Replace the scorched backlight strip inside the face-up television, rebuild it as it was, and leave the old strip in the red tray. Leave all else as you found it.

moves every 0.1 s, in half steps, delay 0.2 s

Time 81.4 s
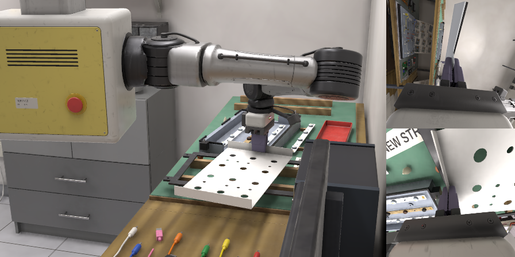C519 R543634594500600500458500409000e573565521 L374626697599498515498400500002e310619611

R500520500
R500516500
R500510502500502500516
R500504502
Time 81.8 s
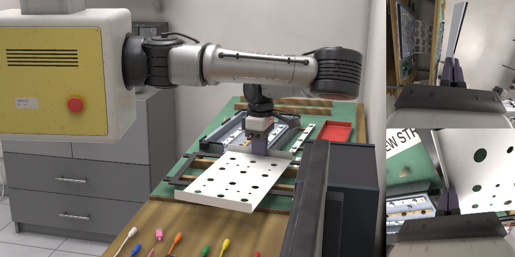C519 R543637594500600500458500409000e574565523 L374626697599498515498400500002e310619611

hold
hold
hold
hold
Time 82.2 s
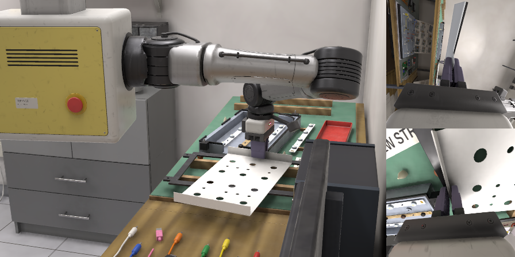C519 R543638594500600500458500409014e574565523 L374626698599498515498400500002e310619611

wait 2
R500492500
R500480500
R500466502500498500500
R500460508500494500518
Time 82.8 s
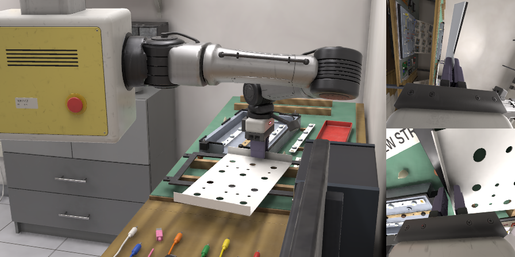C519 R543637594500600500458500409016e574565523 L374626698599498515498400500002e310619611

R501466520500486500500
R501480532500478500500
R502492544500470500500
R502500550500464500500
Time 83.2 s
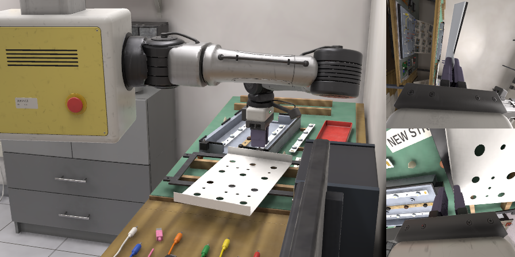C519 R543630597500600500465500407019e574565523 L374626697599498515498400500002e310619611

R500504552500462500500
R500506552500462500500
R502506554500462500500
R502506554500462500500
